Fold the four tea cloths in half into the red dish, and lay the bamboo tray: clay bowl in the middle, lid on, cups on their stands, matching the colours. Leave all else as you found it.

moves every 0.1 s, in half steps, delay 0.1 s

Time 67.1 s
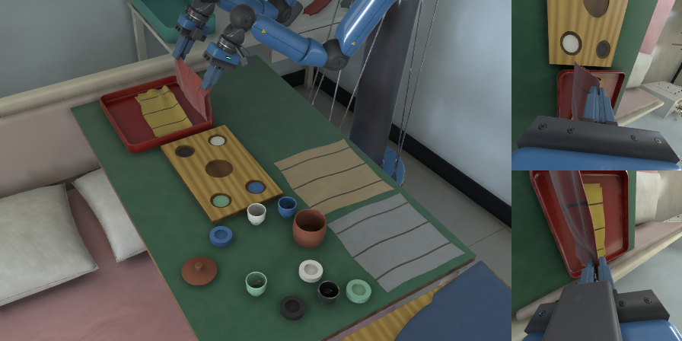C543 R442731640453584472428446457011e526718701 L467731597453584473427446458003e567718625

R440498503498502504500 L441498501
R445498496498502506500 L445500496498500506500
R447498493498500506500 L447498493498500506500
R450500490498500506500 L450498490498500506500
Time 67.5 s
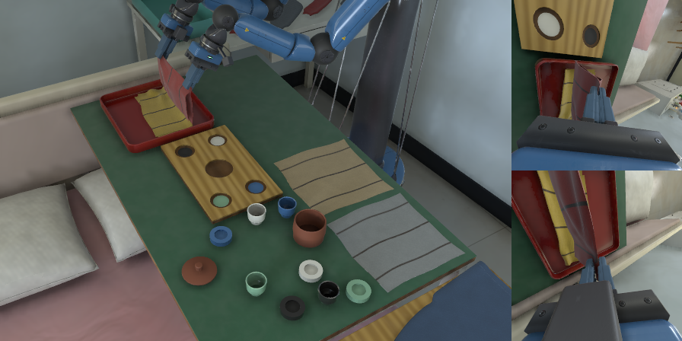C543 R429731640451582471429443458011e519715699 L454731597450582471429443458003e558712625

R453500489496500505500 L453500489498500506500
R453502489496500505500 L453504487496500505500
R455502489498500506500 L456504486496500505500
R457504488498500506500 L458504487498500506500
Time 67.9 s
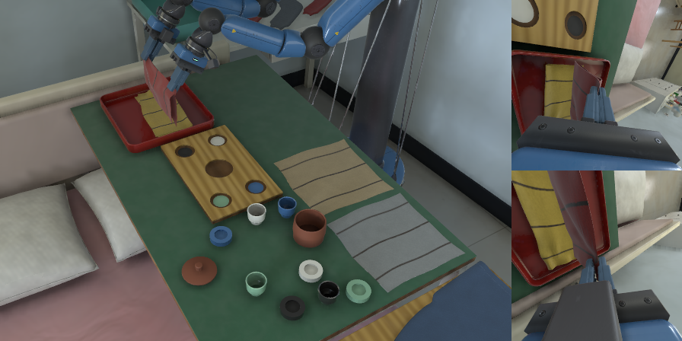C543 R418732637448580469431440460011e513710697 L443732595448580469431439460003e551707624

R458504487498500506500 L458504487498500506500
R460506487498500504500 L460506487
R462506486497500503500 L462506486498500504500
R464506487496500505500 L464506487498500506500
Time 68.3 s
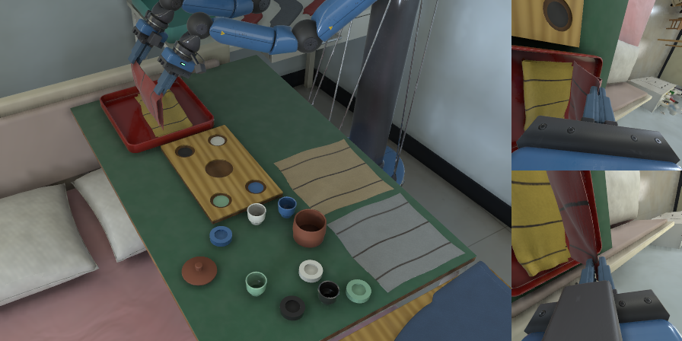C543 R408733634446578468433437460011e507706695 L434733592445578468433437461003e545701623

R466506488 L466506488498500506500
R469504487498500504500 L469504487
R471504486498500504500 L471504486497500503500
R473506486498500504500 L473506486
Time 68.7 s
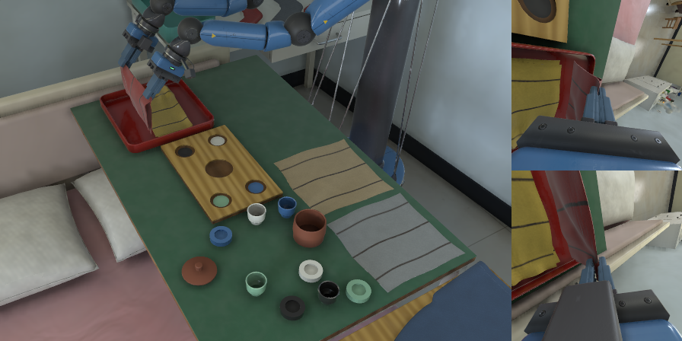C543 R401735631444575467435434462011e502700693 L426735588443575467435434461003e539694621

R474504489 L474506489498500504500
R478504491498500504500 L476502490
R481504490 L481502490498500504500
R484502491 L485502489
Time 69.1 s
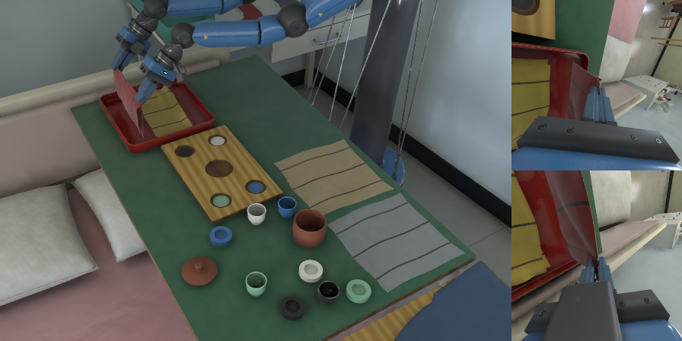C543 R395736628442574466437433462011e498695691 L420736586442574466436433462003e534686620

R492500494 L492502494
hold
R502498501497500501500
hold
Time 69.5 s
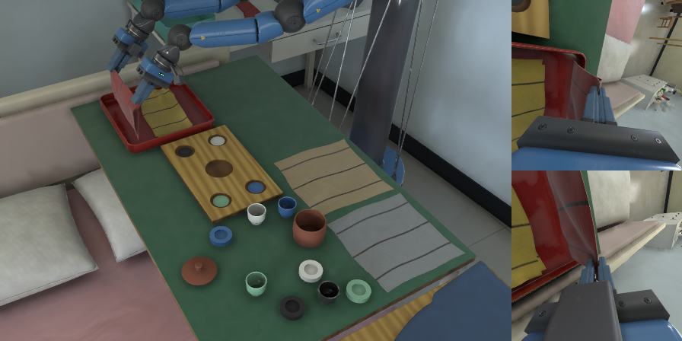C543 R393736627442574466437432462011e496692689 L419736585441573466437432463003e531682619

R502500501500500500500
L500500500
hold
hold
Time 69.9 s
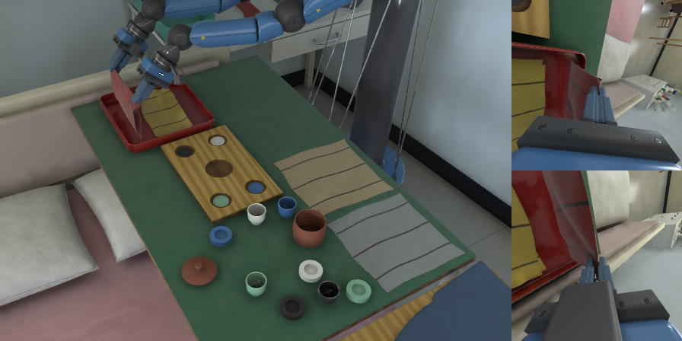C543 R393736627441573465437432463011e496693689 L419737585441573466437432463003e531682619

hold
hold
hold
hold
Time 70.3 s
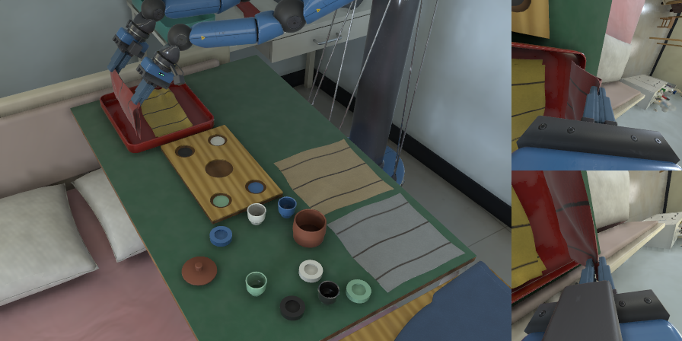C543 R394736627441573465437432463011e496693689 L419736585441573466437432463003e531682619

hold
R502510501 L502510501
R503522503 L506522502
R507524505 L507524503
R508520506501500498500 L508522506
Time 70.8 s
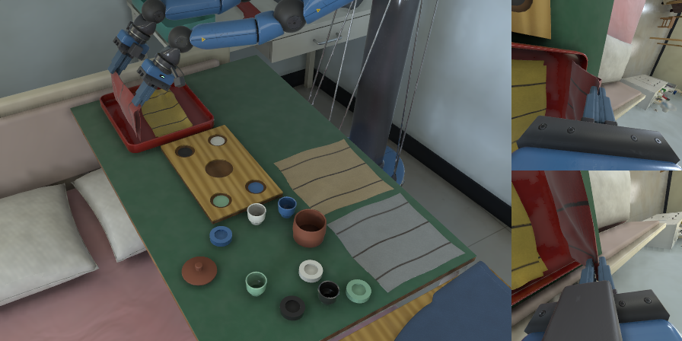C543 R394739628441573465437432463011e496693690 L419739585441573466437432463003e531682619

R512516507 L512518507501500498500
R518514510 L518514510
R526512515 L526510515
R532510518 L533512520
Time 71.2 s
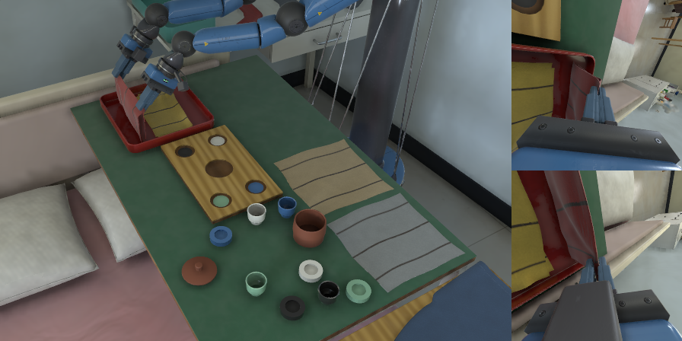C543 R396743629442574466436433462011e499696691 L421743586442574466436433462003e534686620

R535510519501500498500 L534510521
R533508519 L533508519501500498500
R532510518 L532510518
R530510517 L530510517
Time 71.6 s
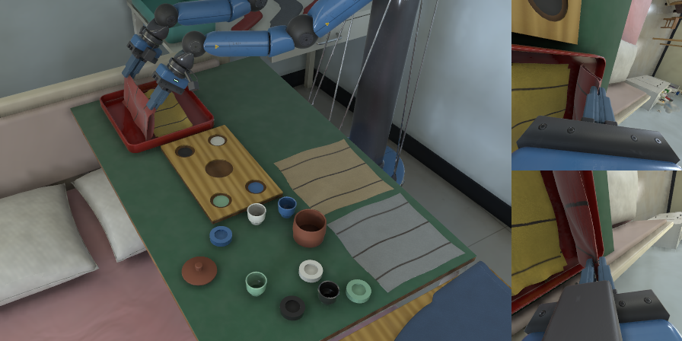C543 R404745633443574466436433462011e506705695 L429745591442574466436433462003e542698622

R528510516501500498500 L528510516
R526512515 L526512515
R524514515 L524514515501500498500
R522516514 L524516515
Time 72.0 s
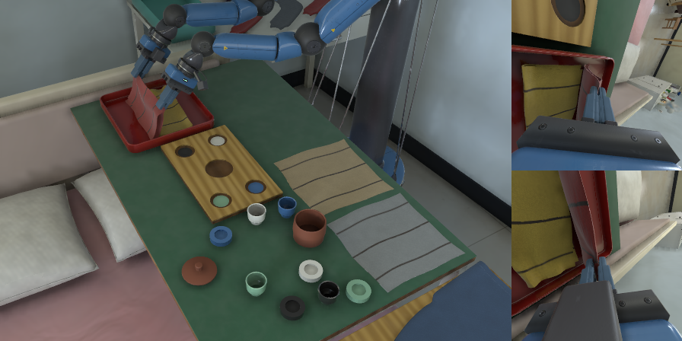C543 R410748637443575466435434462011e511710699 L435748594442575466436433462003e548704625

R522520514 L522518514
R522520514501500498500 L522520514
R522522514 L522524514
R522526514 L521526511501500498500
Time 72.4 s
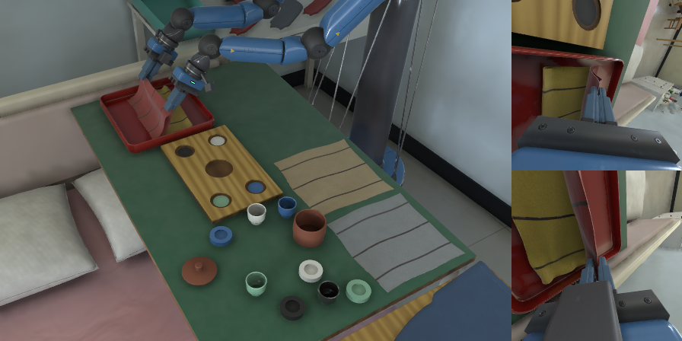C543 R415752640444575466435434462011e516714702 L440752598443575467435434462003e553709626

R521528513 L519526510
R519528510 L519528512
R516524509503502499500 L518526510
R514522508 L516522509
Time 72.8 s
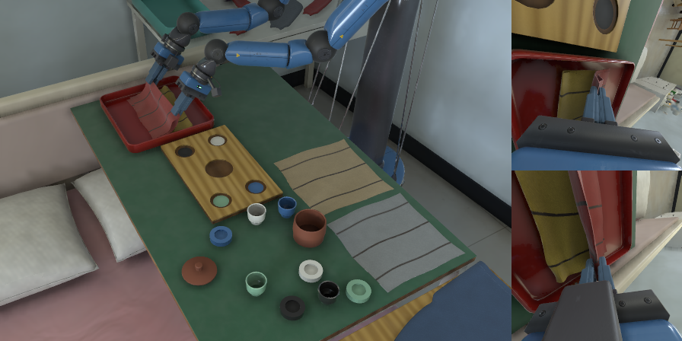C543 R420758643444576466435435462011e521717704 L445758600444576467435435461003e557712627

R512520507 L514520508
R512518507 L510516507501500498500
R510516507 L508516506
R509514504 L509516504
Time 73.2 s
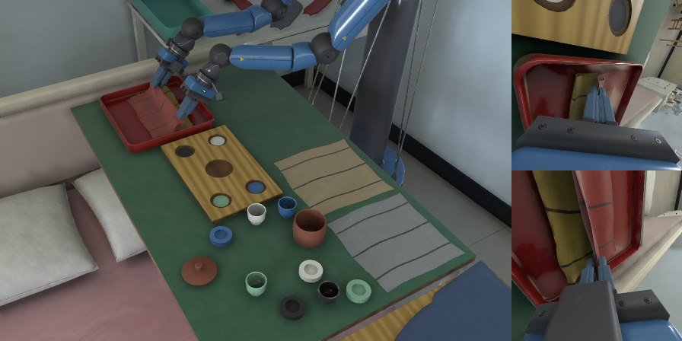C543 R422763645444576468434435461011e523719706 L448763602444576467434435461003e560714628

R507514503 L507514503
R506510502501500498500 L506510502
R504506502
hold
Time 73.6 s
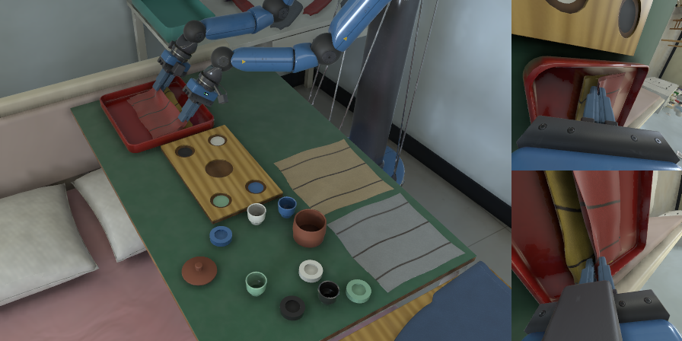C543 R424766645444577468434436461011e524719706 L449766603444576467434436461003e561714629

L500500500
hold
R500498500500498500510 L500498500500500500514
R500494500500498500506 L502494501
R501490503500500500517 L502492501500500500526
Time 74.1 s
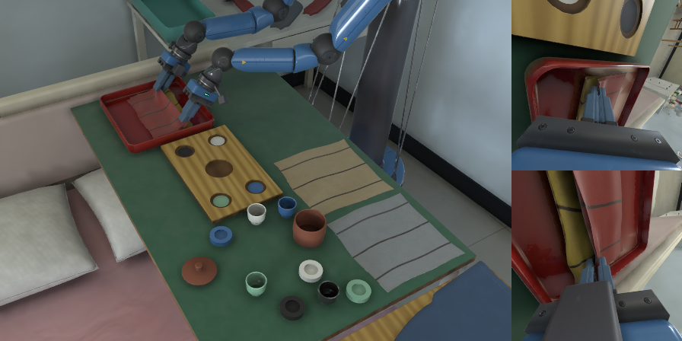C543 R424766645445577468434436461011e524719706 L449766603445577467434436461003e561715629

R503490503 L504492502
R506492502 L504490502
R506494502 L505492504
R506494502500500500510 L505494504
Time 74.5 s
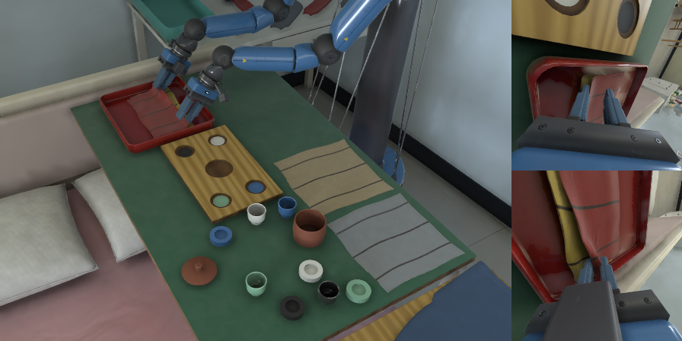C543 R425764646445577468434436461019e525720707 L450764603445577467434436461029e562715629

R506494502 L507494503
R507492503 L509492504501500498500
R510488507501500498500 L510490507
R514486508502500496503 L512486507503500497503
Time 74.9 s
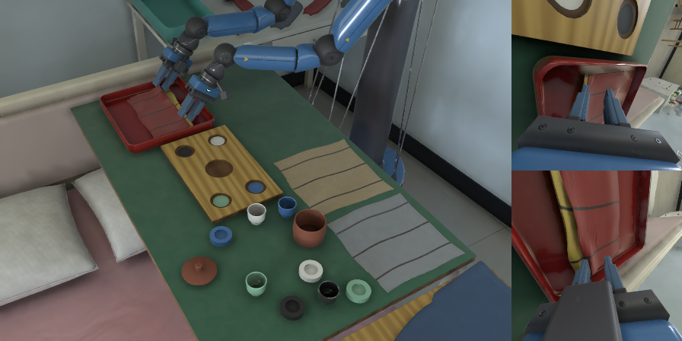C543 R426763646445577468434436461029e526720708 L451763604445577468434436461029e563716629

R516484509502500496500 L516484509
R518480510502500496500 L518480510502500496504
R519476512502500496500 L519476512502500496500
R519476512502500496500 L519474512502500496500
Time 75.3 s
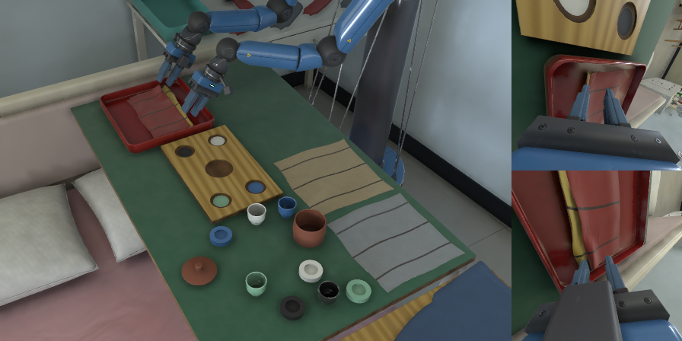C543 R429759648447579469432438460032e528721709 L455760606447579469432438460033e566717629

R512486507 L512484507
hold
R500500500
L500500500
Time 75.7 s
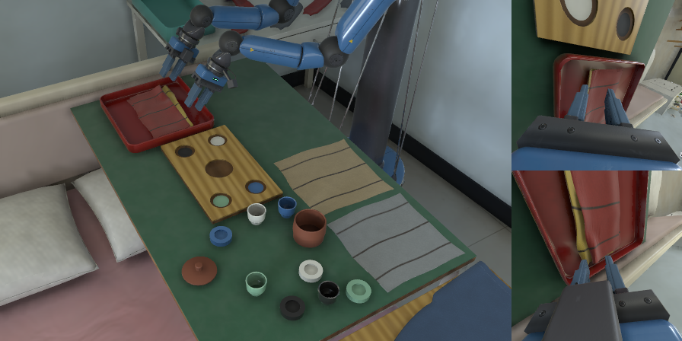C543 R432756650448580469431440459032e529722710 L457756607448580470431440460033e567718630

hold
hold
hold
R514496497503500497503 L514498497501500498503
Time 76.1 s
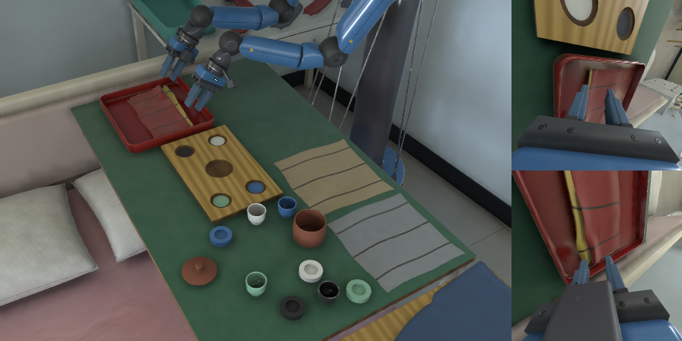C543 R432756650448580469431440459032e530722710 L457756607448580470431440460033e567718630

R528496495504500495505 L528498495504500495504
R538496492505500493500 L539496495505500493500
R544496493506500492507 L544494493506500492507
R551494493505500489500 L550496491507500490500
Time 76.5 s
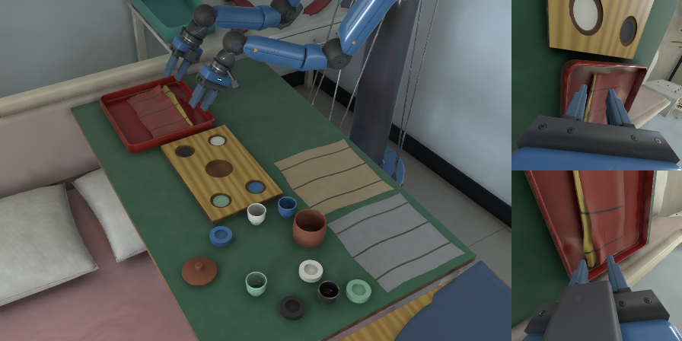C543 R437756649451582471429443458037e531723710 L462756607450582471429443458037e570720630

R553496492505500489503 L554496490507500490503
R557498489507500488500 L559498490505500487500
R562498487507500488503 L561498489505500487503
R565498486507500488500 L563498485507500488500
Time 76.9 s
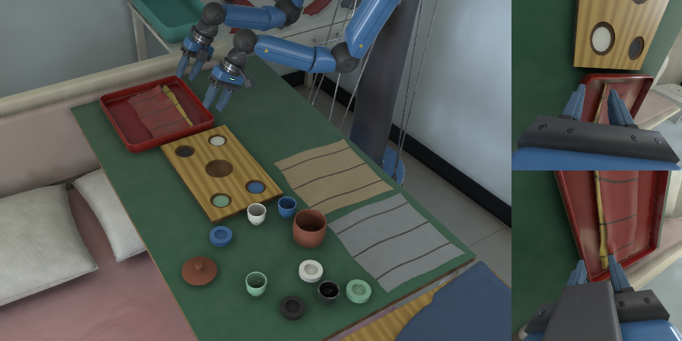C543 R449755647458587475425451456042e535724709 L475755605458587475425451456043e577722629

R566500487508500486500 L565500486508500486500
R567502485508502486500 L565502484508502486500
R568504483507502488500 L566504482507502488500
R570504484507502488500 L566504482505500487500
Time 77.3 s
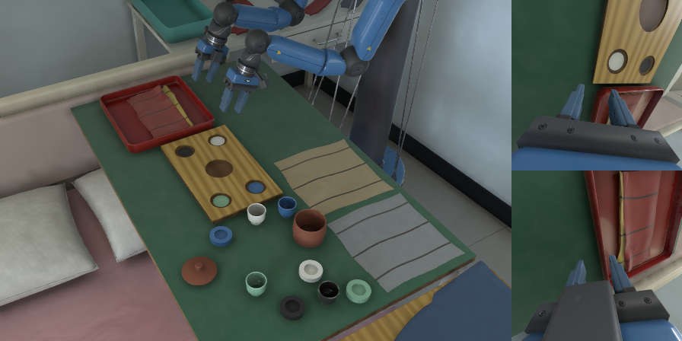C543 R464755644466592481420461454045e538724709 L489755601466592481420461454046e584725627

R570504484506502485504 L568504483506500485504
R570508484506502485500 L568506483508502486500
R568508483508500486505 L567508481507502488505
R566508482507500488500 L565510480505502487500
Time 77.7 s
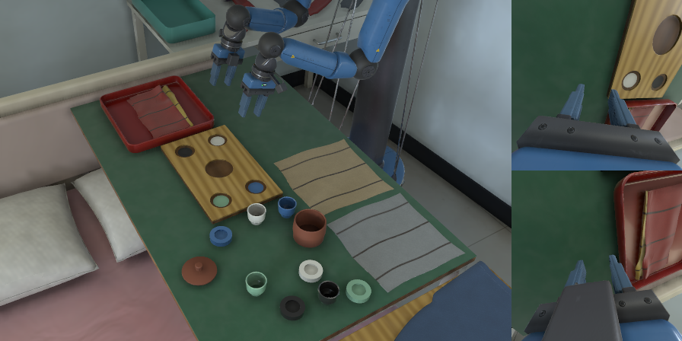C543 R479756640475596486416472453045e542725708 L504756598475596486417472453046e591726627

R566510482505502487506 L564512482506502485500
R563512483505502487500 L560512482507502488500
R562512483507502488500 L558512481507500488500
R557512483507502488500 L555512482505500487500
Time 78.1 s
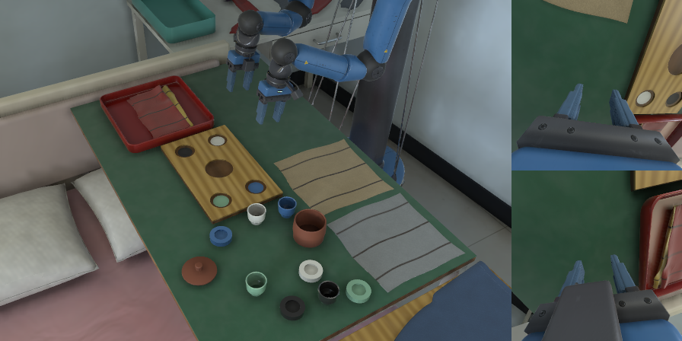C543 R494758637484598491414482453051e544725706 L518758593484598492414482453051e597727627

R555512484505500487500 L551512482505502489503
R550512484505500489503 L546514483505502489500
R546514485504502491500 L544514484505502489500
R540512487504502491500 L539512486504500491500
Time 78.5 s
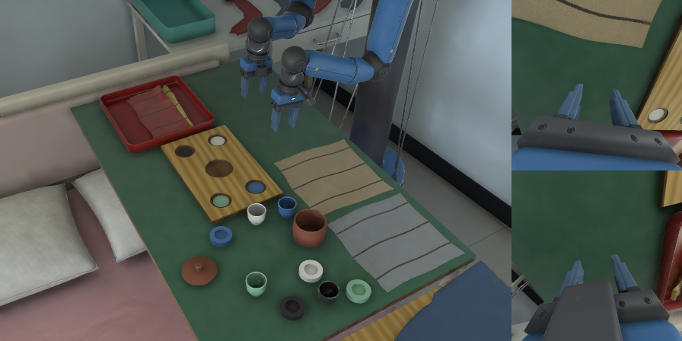C543 R506761633493600496412492453054e546724704 L530761589492600496412492453051e601728628

R537510490504500491500 L536512487503500493504
R533510490503500493500 L529510488503502493500
R525508491502502494500 L523508492502500494500
R513504495502500496500 L513504495502500496500
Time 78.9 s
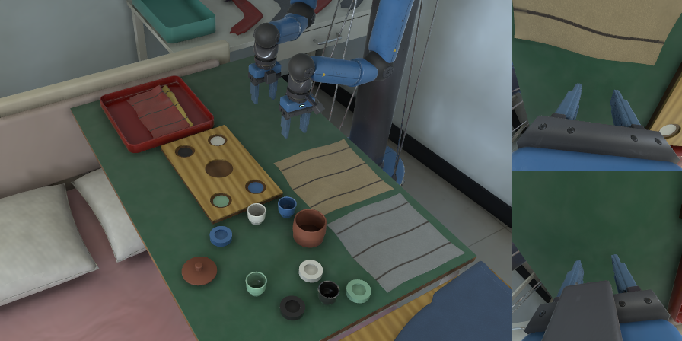C543 R515764630499600499411498454054e547724702 L538764586498600499411498454055e603728628

hold
R500500500 L500500500500500500500
hold
hold
L500498500 B500505500
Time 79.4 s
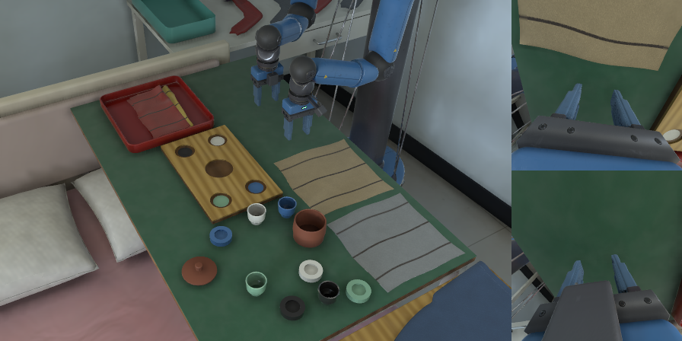C543 R516765629500600500411500454054e547724701 L539765586500600500411500454055e603728628

B500513500
L501500498 B499522500
B499530500
B498538500
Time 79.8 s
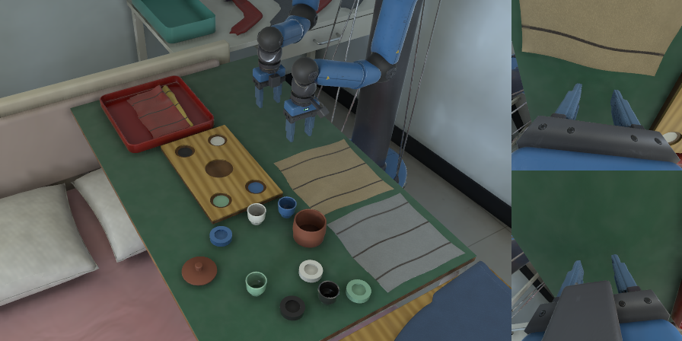C543 R518765625501600499411500454054e549724697 L541764582500600500411500454055e606728624

B498544501
B498549501
B498552500
B498553500
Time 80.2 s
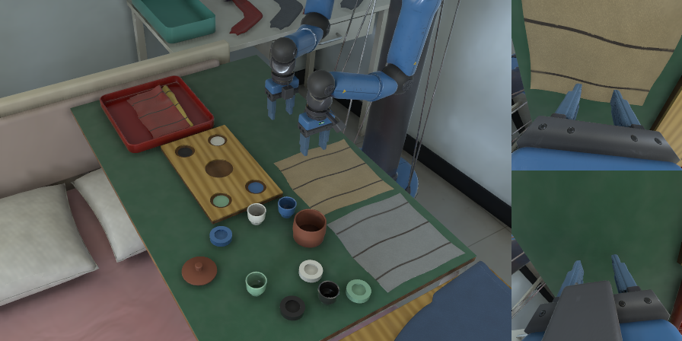C543 R529765608500600500411500453054e559724680 L552765565500600500411500454055e616728607

B498553500
B498553500
B499549500
B499544501
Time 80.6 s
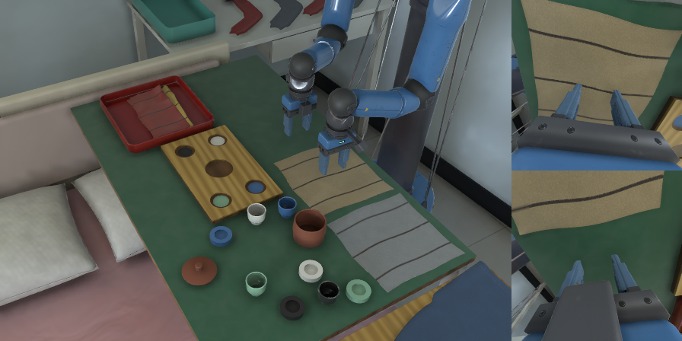C543 R541765588500600500411500454054e571724660 L564765544500600500411500454055e628728587

B498538501
R498500504 B499531500
B500522500
B499514500
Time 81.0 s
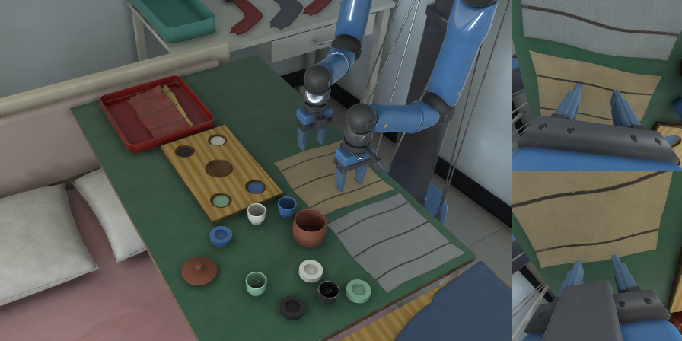C543 R550765573500600500412500453054e580724645 L573765529500600500411500454055e637728572

hold
hold
hold
hold
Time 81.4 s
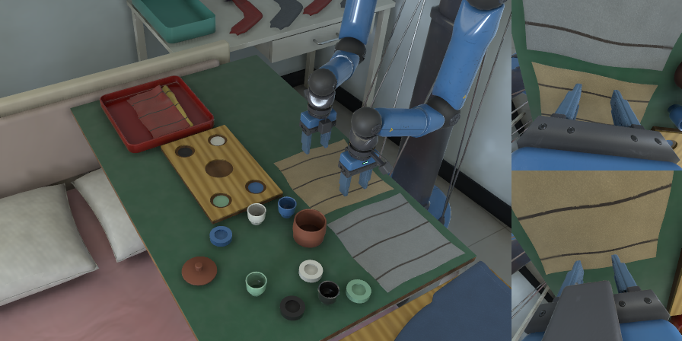C543 R552765570500600500412500453054e582724642 L575765526500600500411500454055e639728569

hold
R501502498 L501502498
R500510500 L500510500
R499518502 L497518501
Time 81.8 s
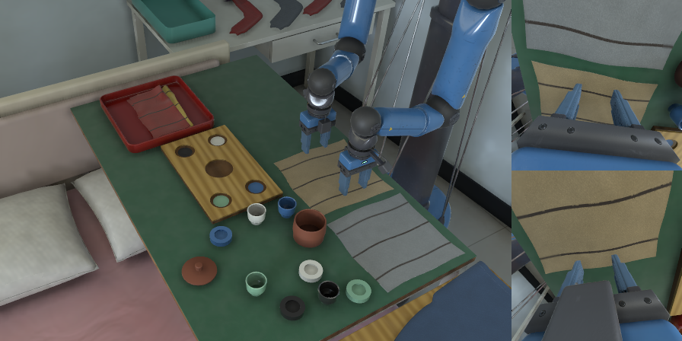C543 R552765570500600500412500453054e582724642 L575765526500600500411500454055e639728569

R497520501 L497520501
R498518499 L498520499
R500516500 L498518499
R500514500 L500514500
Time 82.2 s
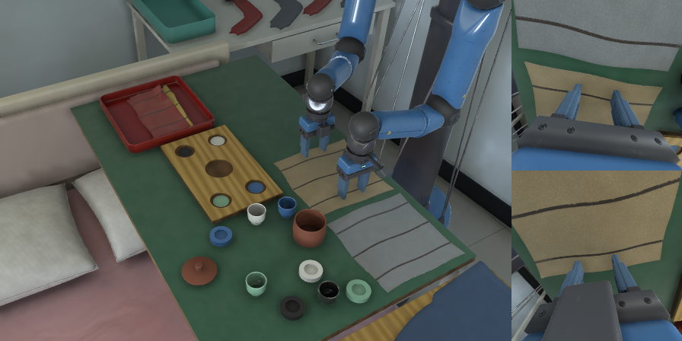C543 R551769570500600500412500453054e582724643 L574769526500600500411500454055e639728570

R500512500 L500510500
R500510500 L500510500
R500508500 L500508500
R500506500 L500506500
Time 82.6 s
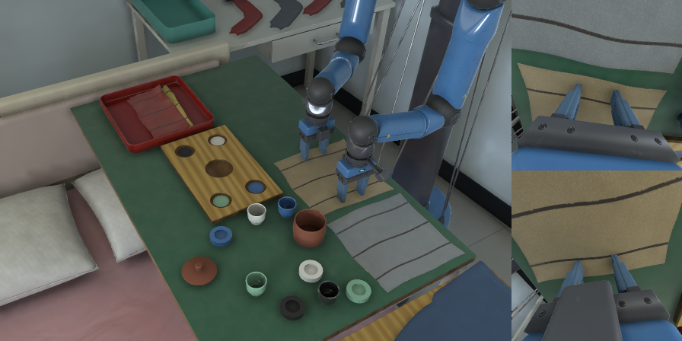C543 R551772570500600500412500453054e582724643 L574772526500600500411500454055e639728570

hold
hold
R500506500500500500492 L500506500500500500492
hold
hold
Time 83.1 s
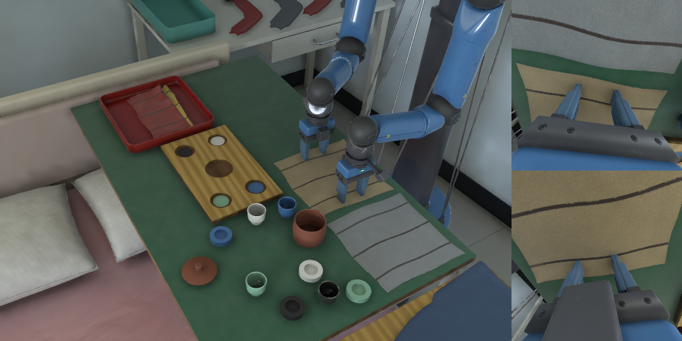C543 R551772570500600500412500453054e582724643 L574772526500600500411500454055e639728570

hold
hold
hold
R500506500500500500493 L500506500502500501493
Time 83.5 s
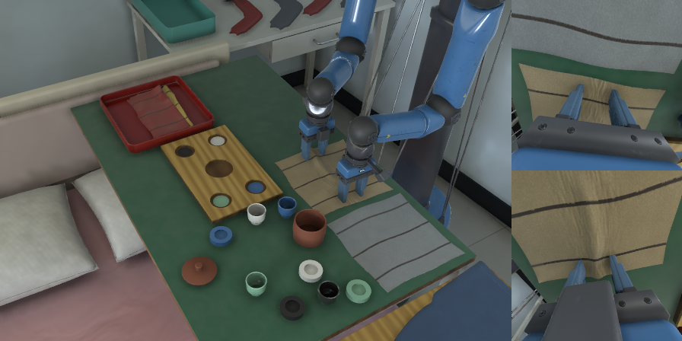C543 R551772570500600500412500453047e582724643 L574772526500600500411500454047e639728570

hold
R498506499500500500493 L500506500500500500493
hold
hold
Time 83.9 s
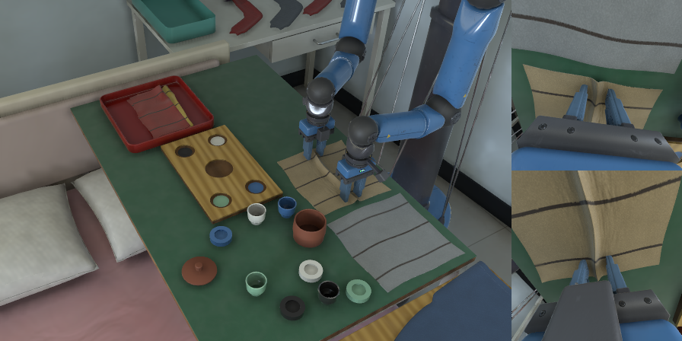C543 R551772570500600500412500453034e582724643 L574772526500600500411500454035e639728570

R500506500500500500493 L500506500502500501493
hold
R498506499500500500492 L500506500500500500492
hold
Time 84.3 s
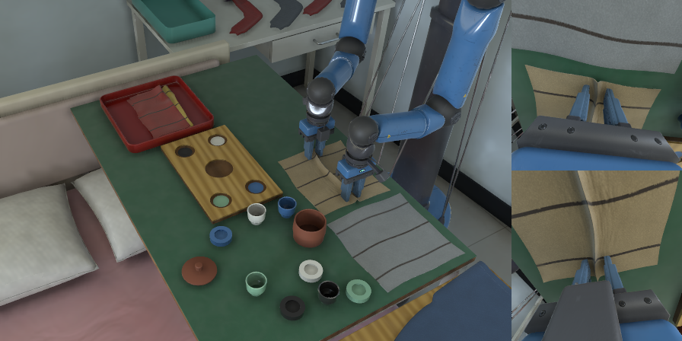C543 R551772570500600500412500453022e582724643 L574772526500600500411500454022e639728570

hold
R500506500500500500493 L498506499502500501493
hold
R500506500500500500494 L500506500500500500494
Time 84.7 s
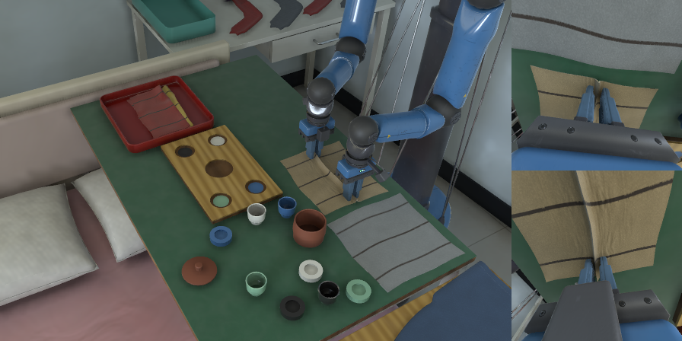C543 R551772570500600500412500453014e582724643 L574772526500600500411500454015e640728570

hold
hold
L498506499502500501495
hold
